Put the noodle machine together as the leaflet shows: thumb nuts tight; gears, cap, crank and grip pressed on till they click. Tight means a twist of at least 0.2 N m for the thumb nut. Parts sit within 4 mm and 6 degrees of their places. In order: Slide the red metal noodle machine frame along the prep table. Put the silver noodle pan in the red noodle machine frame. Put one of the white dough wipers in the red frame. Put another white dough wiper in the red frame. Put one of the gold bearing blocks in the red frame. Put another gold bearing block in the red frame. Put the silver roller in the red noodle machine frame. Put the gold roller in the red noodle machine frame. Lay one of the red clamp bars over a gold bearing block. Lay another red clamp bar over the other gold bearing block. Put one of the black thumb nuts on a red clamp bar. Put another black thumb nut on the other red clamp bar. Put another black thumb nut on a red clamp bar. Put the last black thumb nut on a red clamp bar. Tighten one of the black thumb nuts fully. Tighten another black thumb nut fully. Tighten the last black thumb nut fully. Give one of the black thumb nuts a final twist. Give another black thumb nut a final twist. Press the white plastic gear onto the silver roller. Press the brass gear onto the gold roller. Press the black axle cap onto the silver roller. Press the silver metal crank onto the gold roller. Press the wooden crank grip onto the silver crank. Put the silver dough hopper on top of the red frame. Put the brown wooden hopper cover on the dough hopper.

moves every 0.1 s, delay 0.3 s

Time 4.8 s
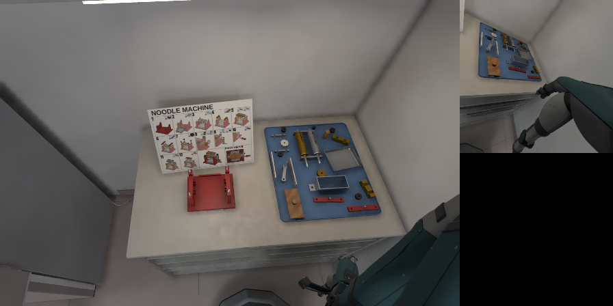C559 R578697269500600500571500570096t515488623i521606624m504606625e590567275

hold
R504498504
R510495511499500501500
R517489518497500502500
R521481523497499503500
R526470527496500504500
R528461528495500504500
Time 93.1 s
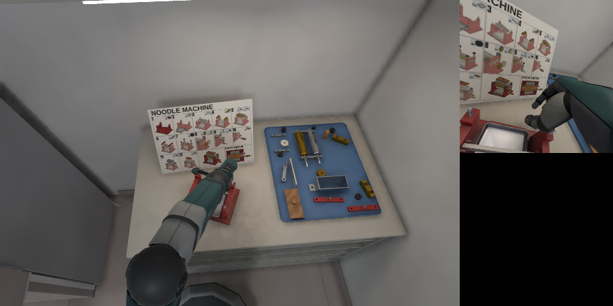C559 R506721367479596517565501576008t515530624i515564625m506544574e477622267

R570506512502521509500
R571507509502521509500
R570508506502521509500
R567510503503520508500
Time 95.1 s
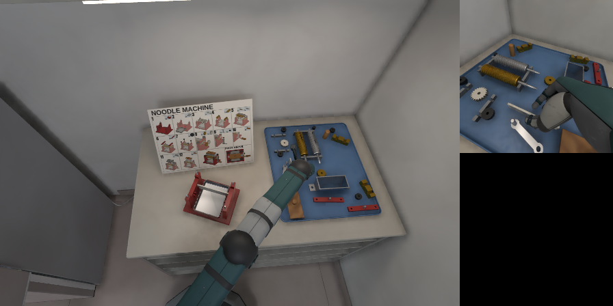C559 R578740378470584546595531505008t515530624i515564625m506544574e510669283

R500506500
hold
R501500500
R502500500t500504500i501495500
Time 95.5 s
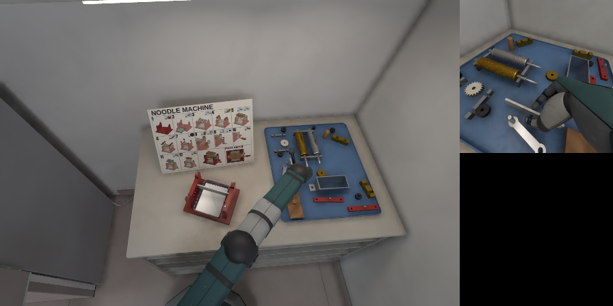C559 R577746378470584546595531505008t515530624i515564625m506544574e511672283

R503500500
R504499499i500495500
Rt500503500i500495500
Rt500503500i500495500
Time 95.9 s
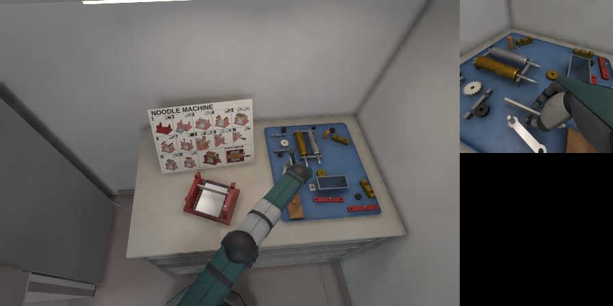C559 R578746378470584546595531505004t515533624i516560626m506544574e511673283

Rt500503500i501495500
R500500500t500504501i501495500
Rt499504500
Rt500505498i501493497
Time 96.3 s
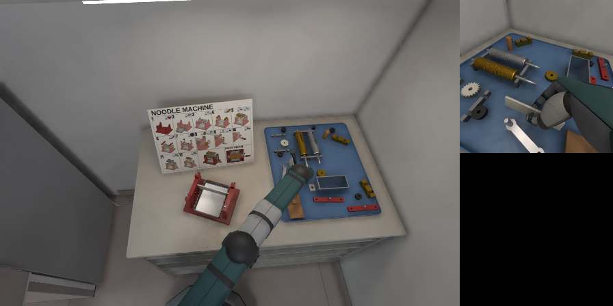C559 R579746378470584546595531505000t516536624i516555626m506544574e511673283

Rt501517492i503481491m500500498
R499500501t503528486i505472484m500500497
R499498501t504530485i505471483m500500497
R499489500m500500497
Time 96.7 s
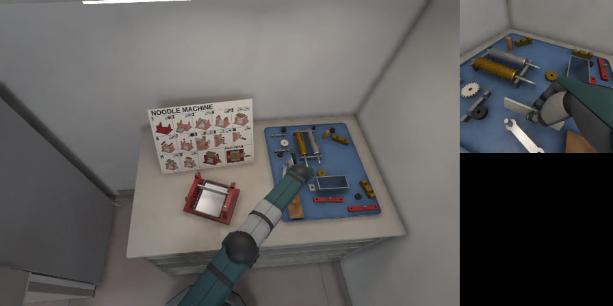C559 R579746377470584546595531505000t515537625i517553626m506544574e511673283

R500477499m500500497
R499463499t506529486m500500497
R497454500t507529486m500500497
R491444500500499500500
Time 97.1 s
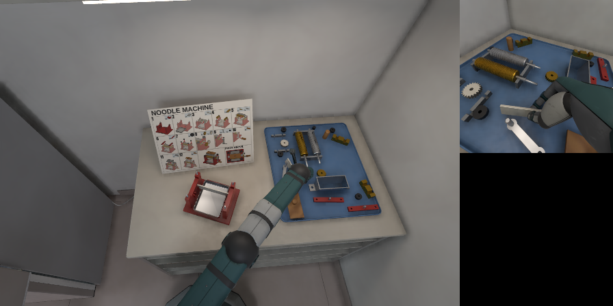C559 R579743378470584546595531505000t514539623i517552625m506544570e511670283

R484437500500498500500m500500497
R474433499500497500500
R465435498500496500500m500500497
R454442496499494500500
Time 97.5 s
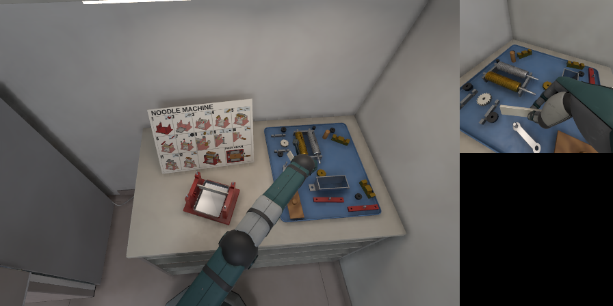C559 R576723378470584546595531506000t514539623i517552625m506544567e507658280

R444452494499493500500
R436469492499493500500
R433487489499492500500
R441508489499493500500
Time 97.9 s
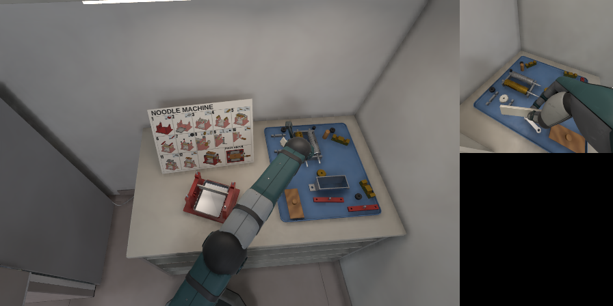C559 R561698376468584544595530512000t514539623i517552625m506544564e496637273

R453523490499494501500t508529485i505472484m500501499
R469532493499496501500
R483531496
R492520499500499500500
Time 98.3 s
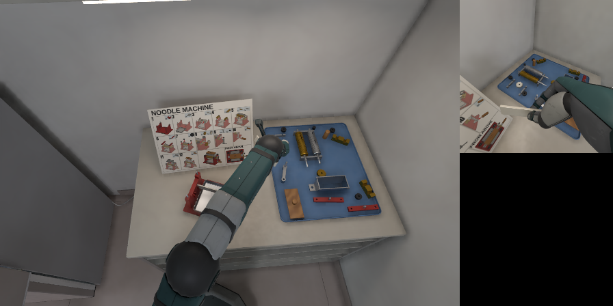C559 R534696371463584540593530522000t514539623i517552625m506544563e484624265

hold
hold
hold
R500500500t509529486
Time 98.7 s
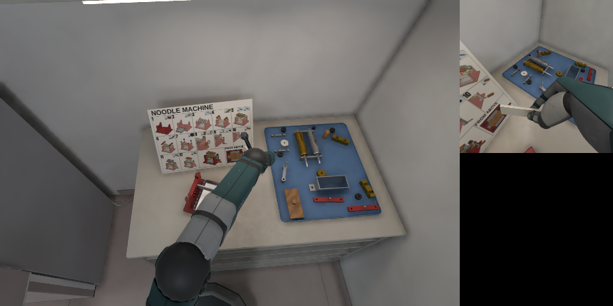C559 R529705370462584540592530524000t514539623i517552625m506545563e483624266

hold
B500500503
B500500513
B500500528
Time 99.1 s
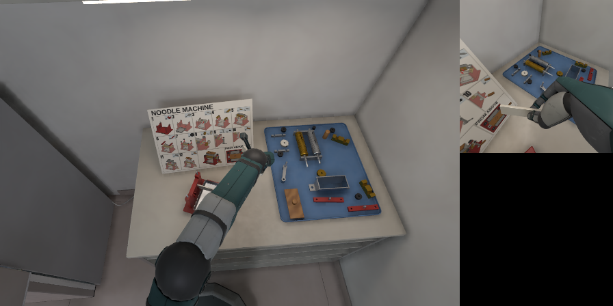C559 R529705370462584539592530524000t515539623i517552625m506545563e483624266

R499500501 B500500544
B500500557
R499500500 B500500566
B500500573
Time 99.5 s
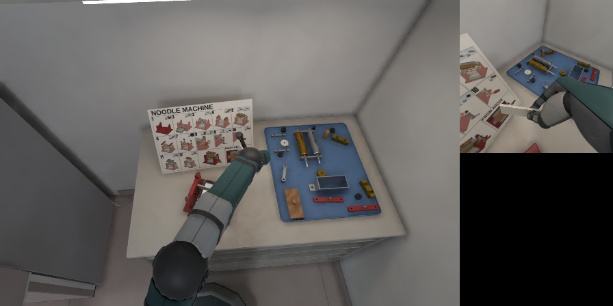C559 R518705374459584537590530531000t515539623i517552625m506545563e479624267

R499499500 B500500576
B500500575
B500500571
B500500563
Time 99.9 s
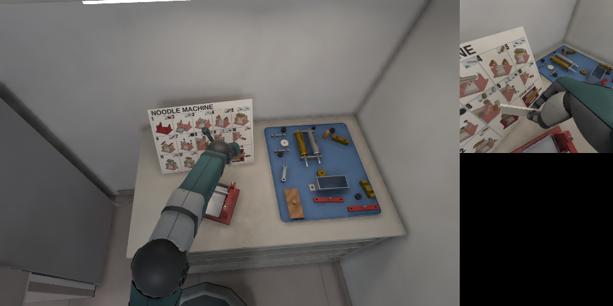C559 R489705379453584529583531546000t515539623i517552625m506545563e468624267

Rt510529485 B500500553
B500500540
R501500500 B500500525
B499500510
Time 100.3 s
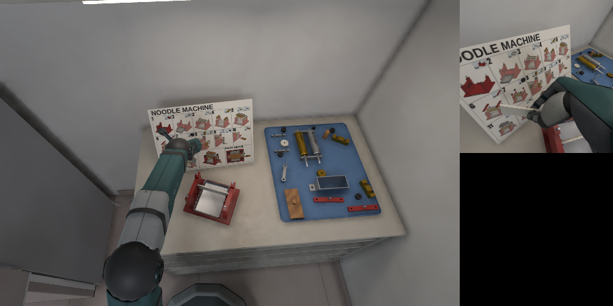C559 R453705379448584518572530563000t515539623i517552625m506545563e458624266

R501500500 B491500501
R501500500 B476500499
B461500499
B449500500
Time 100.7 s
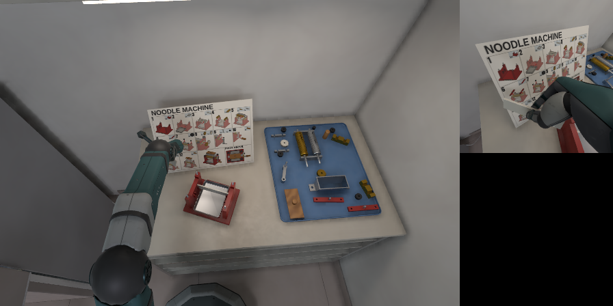C559 R445705378448584516569530566000t518539623i517552625m506545563e457624265

Rt504529486i506472485 B442500500
B441500500
B445500500
B453500500
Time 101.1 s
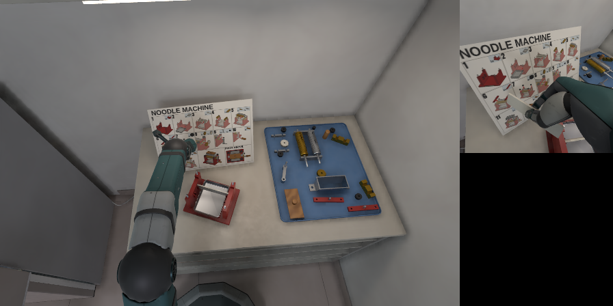C559 R463705379448584516569530566000t520539623i517552625m506545563e476624266

Rt502528486 B465500500
B481500500
hold
hold
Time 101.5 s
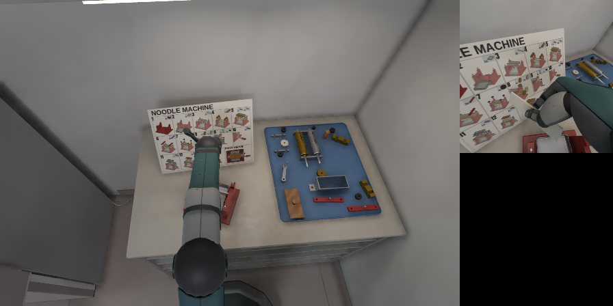C559 R485705381447584516569531566000t520540623i516552625m506545562e496624268

Rt501528486i506471483
hold
hold
hold
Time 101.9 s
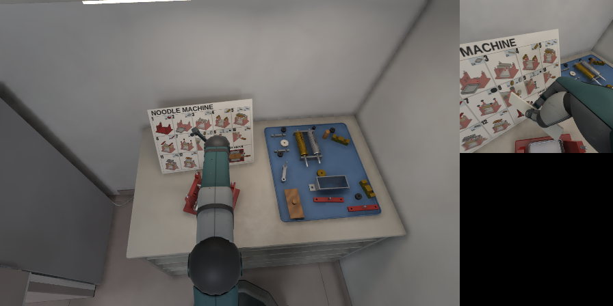C559 R487705381448584516569530566000t520540623i516552625m506545562e497624268

R500501491502498499500
R500502481504496498500t500527486
R499503469506495497500
R498505462506495497500
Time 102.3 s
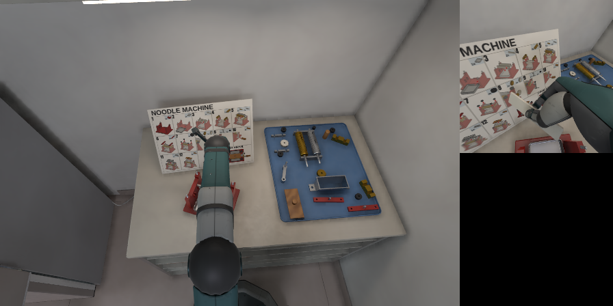C559 R487705380448584516568529567000t520540623i517552625m506545562e497623267

R498509454507495496500
R498512449507494496500
R499516450507494496500
R499519455506495496500
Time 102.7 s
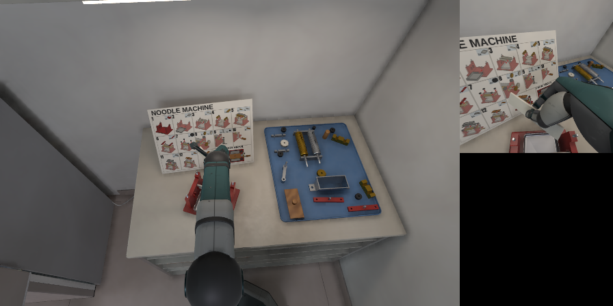C559 R487707368450584520565521573000t519539623i517552625m506545562e497615254

R499522466505496496500t499528486i506470483
R499523476504496497500
R499522487502498498500
R499518495501499499500
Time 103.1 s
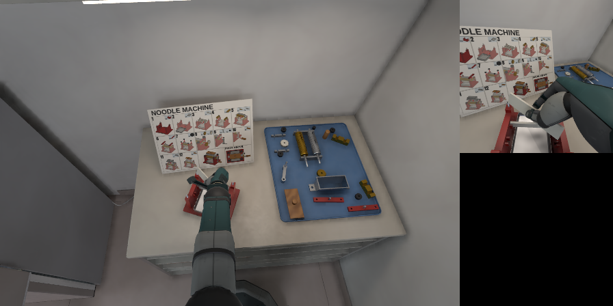C559 R487714348453585525560509579000t519539623i517552625m506545562e497610243

R499510499
hold
R500500500
hold
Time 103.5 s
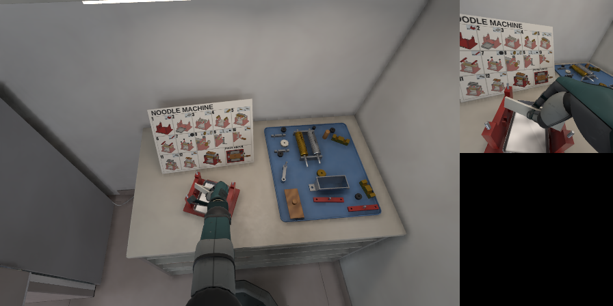C559 R487722343455585527558505581000t516540623i517553625m506545562e497611246

R500499500t504525489i506472485
R500490500t504521491i505475487
R500483500t503519492i504477489
R500486500t503518493i504479490
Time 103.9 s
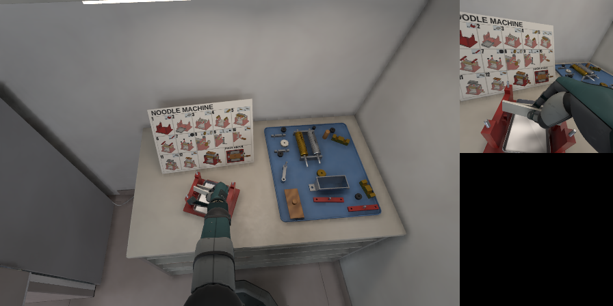C559 R487722343455585527558505581000t515540623i517553625m506545562e497611246

R500494500t503517494i504480491
Rt502516494i503481491
Rt503516494
R500501500501499499500t503515494i503482492
